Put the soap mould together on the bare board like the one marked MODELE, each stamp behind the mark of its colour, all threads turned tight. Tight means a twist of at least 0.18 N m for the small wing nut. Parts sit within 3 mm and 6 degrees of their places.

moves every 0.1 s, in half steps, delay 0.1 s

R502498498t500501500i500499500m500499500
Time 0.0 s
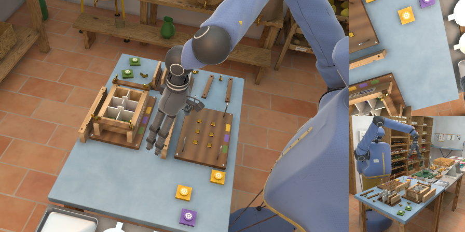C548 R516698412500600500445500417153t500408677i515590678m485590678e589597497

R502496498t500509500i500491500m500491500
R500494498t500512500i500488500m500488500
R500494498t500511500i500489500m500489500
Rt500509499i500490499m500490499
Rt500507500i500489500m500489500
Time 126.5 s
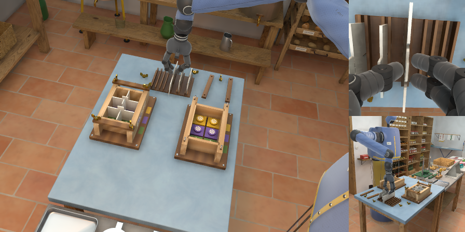C548 R523758551495600502402494519008t500485675i515514677m485515677e630635534

Ri500502501
Rt500502501i500497500m500496500
Ri500496500
Rt500504500i500496500m500495500
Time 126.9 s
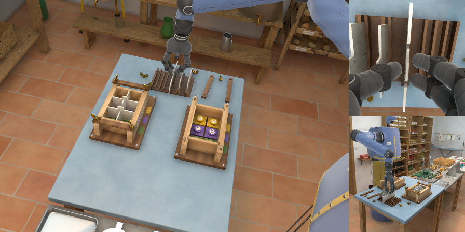C548 R523758551495600502402494519008t500484676i515515678m485514678e630635534

Rt500505500i500496500m500496500
Ri500496500m500496500
Rt500504500i500496500m500495500
Rt500499500i500496500m500501500
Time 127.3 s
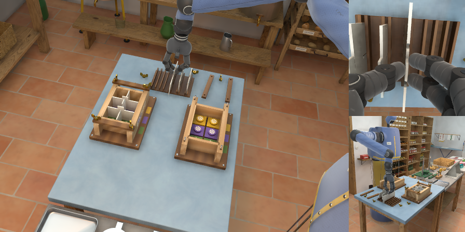C548 R523758551495600502402494519002t500487677i515511678m485511678e630635534

Rt500504498i500498499m500497499
Rt500510496i500495497m500494497
Rt500515493i500491495m500489495
R500486498
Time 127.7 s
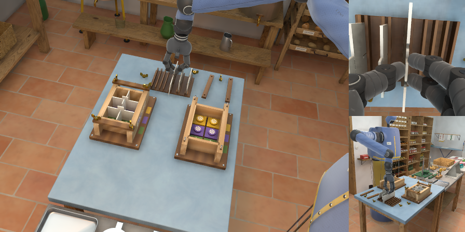C548 R523758551495600502402494519000t500489676i515510677m485510678e630635534

R501470496t500513494i500490496m500489495
R504450493e500478498
R506434489e506472499
R511416474e515462499
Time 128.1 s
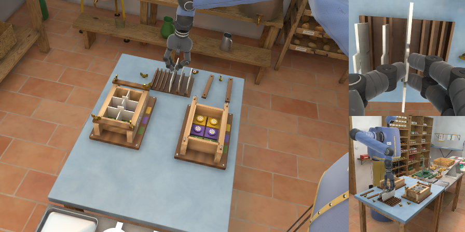C548 R523749550494600502402494519000t500489676i515510677m485510678e632630534

R519398457
R528400430
R539418406
R549446387e542480506
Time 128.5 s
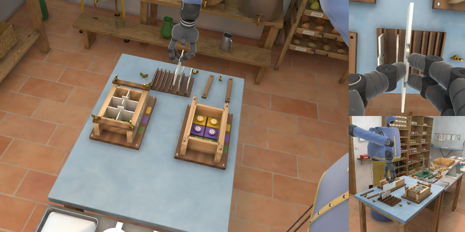C548 R530729535494600502402493519000t500489676i515510677m485510678e641622535

R553466378498502500500e536486505
R554478372
R556484372
R556492372e516482499
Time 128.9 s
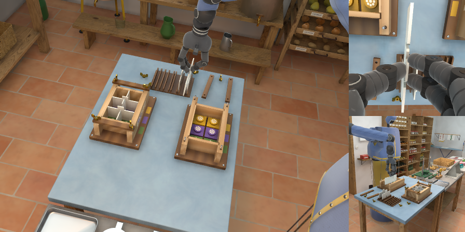C548 R540725513493600503402492520000t500489676i515510677m485510678e649620536

R554502372e505472495
R554510370e495482495
R554518370e492502500
R549524385498500500500e484510499
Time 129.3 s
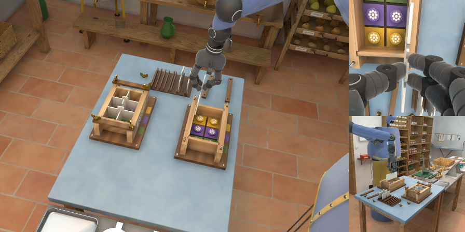C548 R551727487493600503402493520000t500489676i515510677m485510678e648615535

R541532404e482516500
R529534434e484518501
R515534466e489520502
R505522487
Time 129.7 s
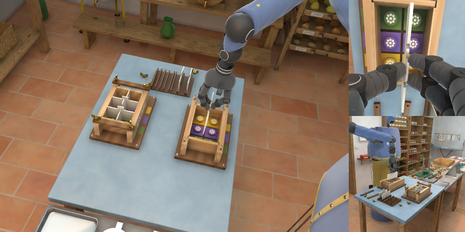C548 R557735473493600502402493520000t500489676i515510677m485510678e644618535

hold
hold
R501498496
R501500496498498498500
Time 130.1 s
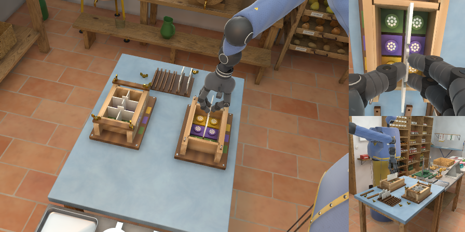C548 R557736473493600502402493520000t500489676i515510677m485510678e643618535

R499504496497496495500
R501508496
R501510496
R501510496
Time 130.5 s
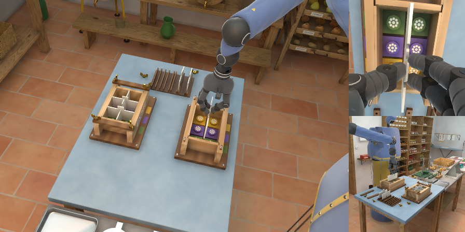C548 R557738473495600500402495519000t500489676i515510677m485510678e642620535

R501510496
hold
R500500498
hold
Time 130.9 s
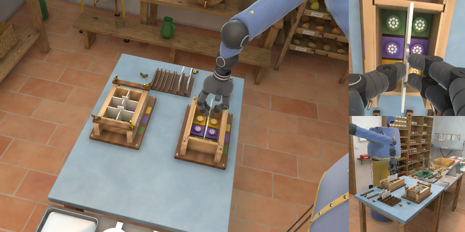C548 R557740473495600500402495519000t500489676i515510677m485510678e642621535

hold
R501510496
R502522498
R502534498
R500536498
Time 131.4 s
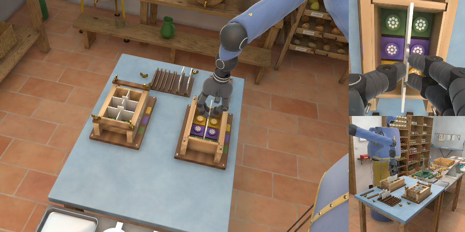C548 R557744473495600500402495519000t500489676i515510677m485510678e641623535

R501532496i500489495m500490496e494516501
R501524496
R501516496
R503512496
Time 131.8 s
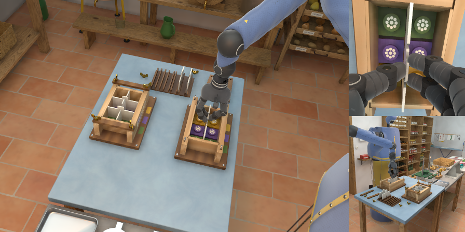C548 R557751473495600500402495519000t500489676i515510677m485510678e639626535

R500506498
hold
hold
hold
R503498496502500500500
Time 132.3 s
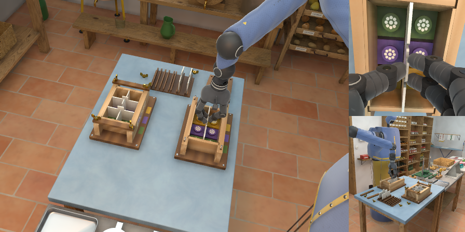C548 R557752473495600500402495519000t500489676i515510677m485510678e639627535

R503500496
R501504496
R501510496
R501514496
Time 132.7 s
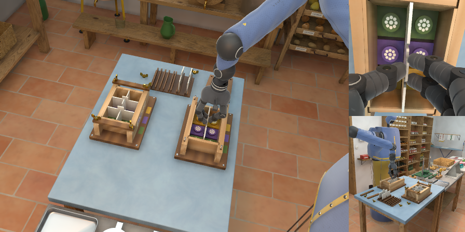C548 R557754472495600501402495519000t500489676i515510677m485510678e638627535

R500512498
R500506498
hold
hold
Rt500506497i500494498m500495498
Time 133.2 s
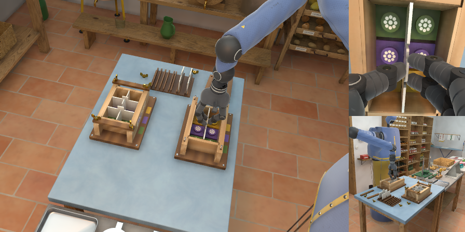C548 R557755473495600501402495519000t500488676i515510677m485510678e638629536

Rt500499500i500499500m500499500
Rt500498500i500502500m500502500
Rt500498500i500503500m500503500
Rt500498500i500504500m500504500
Rt500498500
hold
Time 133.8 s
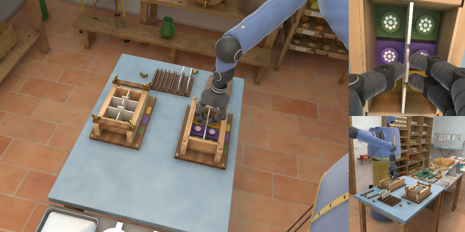C548 R557755473495600501402495519006t500485676i515514678m485514678e638629536

Rt500498500m500502500
Ri500501500
hold
hold
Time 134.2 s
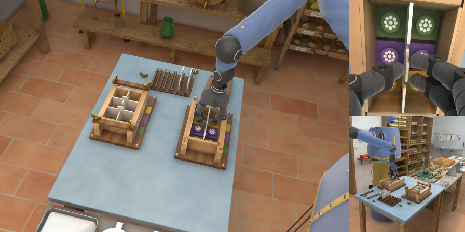C548 R557755473495600501402495519010t500483676i515515678m485515678e638629536

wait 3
R503494496t500499500
R503490496
R501486496
R500482498
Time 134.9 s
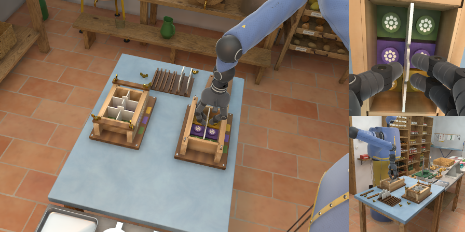C548 R557754472495600501402495519010t500483676i515515678m485515678e638628536

R500472500
R496462509
R486464540500502498500e522480502
R475470577
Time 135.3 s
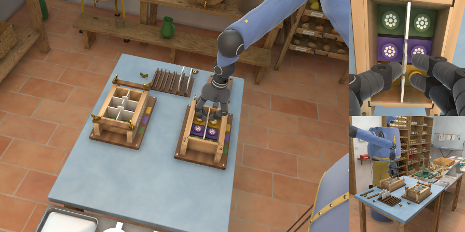C548 R556748476495600501402495519011t500483676i515515678m485515678e641625536

R465480605500500498500
R463490617500500498500
R460496619e510502502
R460500619500500498500e500500500
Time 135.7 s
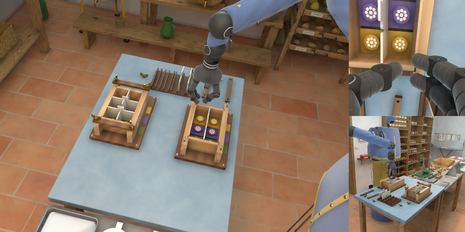C548 R548746500497600500402497519011t500483676i515515678m485515678e646624537

R460502619502500498500e490502498
R460506621502500498500e480506496
R460508621502500498500
R460508619
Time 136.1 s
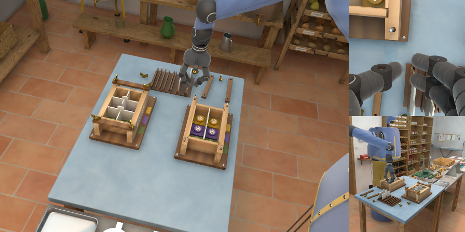C548 R539747526499600499402499519011t500483676i515515678m485515678e642625536

R464508609
R468506598502502498500e457510491
R476504571e459502490
R483500544e471502492
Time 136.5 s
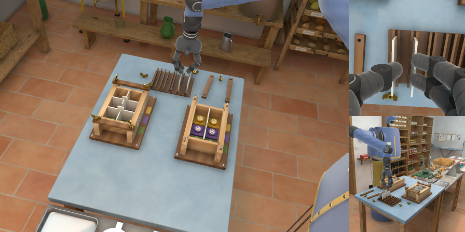C548 R532750547501600499402501520011t500483676i515515678m485516678e635626534

R493498517e486508497
R497496504
hold
hold
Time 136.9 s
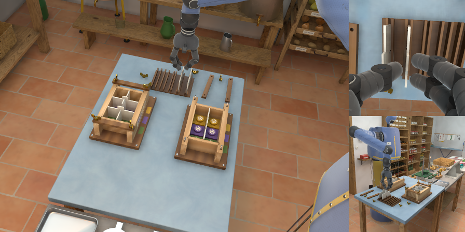C548 R531750549500600500402500520011t500483676i515515678m485516678e634626534

hold
R501496496
R501506496t500498500i500502500m500502500
R503520496502498502500
R502532498
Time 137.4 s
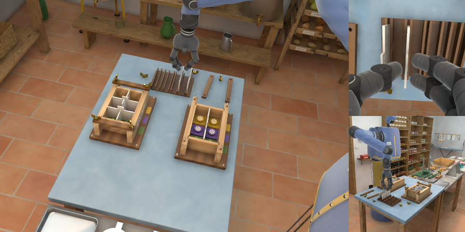C548 R531752549500600500402500519013t500481676i515516678m485517678e634627534

R502532498
R500522498
hold
R501496496
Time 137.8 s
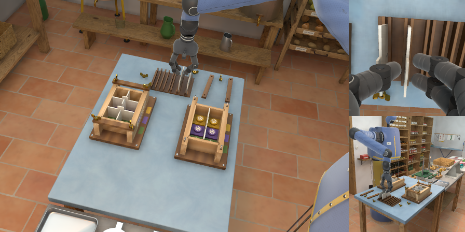C548 R531757549499600501402499519014t500481676i515517678m485517678e633630535

hold
hold
Rt500504500i500496500m500495500
hold
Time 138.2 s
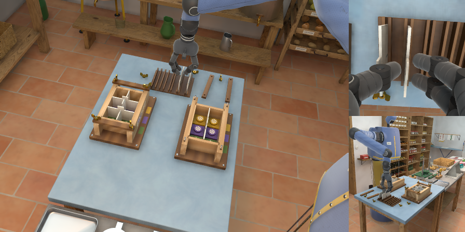C548 R531757549499600501402499519013t500481676i515517678m485517678e633630535

Rt500504500
Rt500504500i500496500m500495500
Rt500504500i500496500m500495500
Rt500504500i500496500m500495500
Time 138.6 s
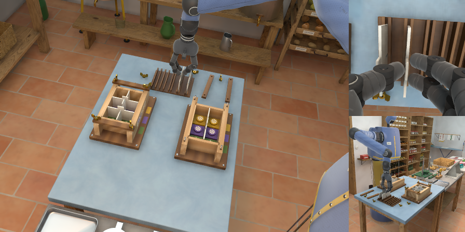C548 R531757549499600501402499519003t500486676i515512678m485511678e633630535

Rt500499500i500496500m500499500
Rt500501500i500499500m500499500
Rt500506497i500496498m500495497
Rt500513495i500493497m500491496
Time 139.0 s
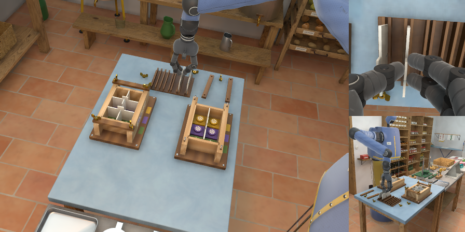C548 R531757549499600501402499519000t500487676i515510678m485510678e633630535

Rt500515493i500490495m500488495
Ri500491496
R502488498i500490496
R503474496
R501456494
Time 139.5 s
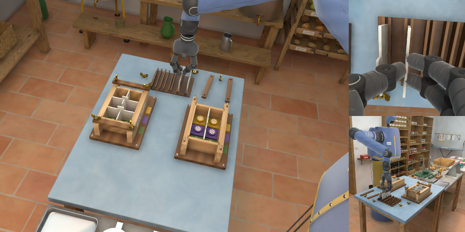C548 R532756549499600501402499519000t500488676i515509677m485509678e634629535

R502444490500496500500e505474497
R509430477500488500500e513466498
R516412462500478500500e525458499
R525408438500462500500e535458501
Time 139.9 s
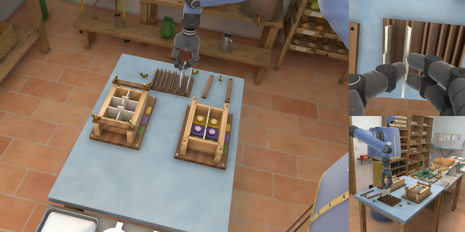C548 R532744546498600501401498513000t500488676i515510678m485509678e639622535

R533420415500446500500e539460500
R539438398500436500500e538470501
R544458390498432500500e536476501
R542470388498430500500e532484502
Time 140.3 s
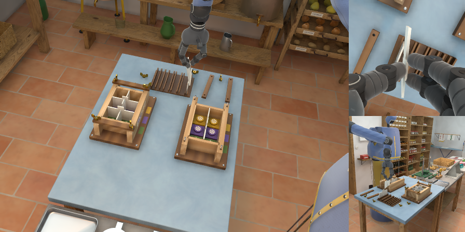C548 R540729529497600501403497474000t500488676i515510678m485509678e648614535

R542478388498428500500e524486501
R543484386496428499500e518488500
R543492386496428499500e512492500
R543502386496428499500e506500501
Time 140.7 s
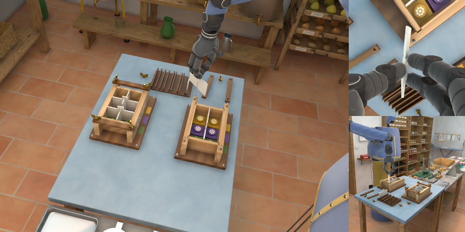C548 R548726506496600499428496430000t500488676i515510678m485509678e653611535

R542512388496428499500e496500499
R539522398496436499500e490506500
R531530414496446499500e484510501
R522534441496464499500e484514501
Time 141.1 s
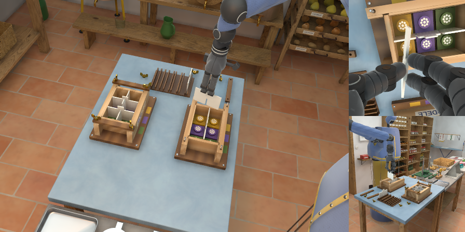C548 R557730483498600496473496404000t500488676i515510678m485509678e650611534

R512532470498482500500
R504520491
R503508496
hold
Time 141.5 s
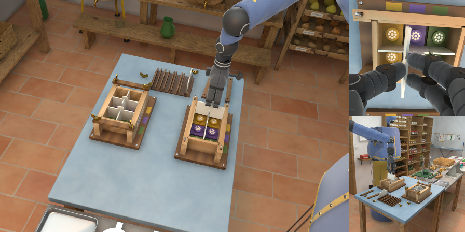C548 R559735480498600495480495402000t500488676i515510678m485509678e649612535

hold
hold
R498504498498496498500
R498512500498492498500
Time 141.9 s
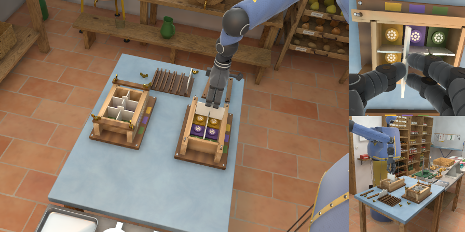C548 R559735480499600494481494402000t500488676i515510678m485509678e648613535

R500514500
R500510500
R500508498
R501508496
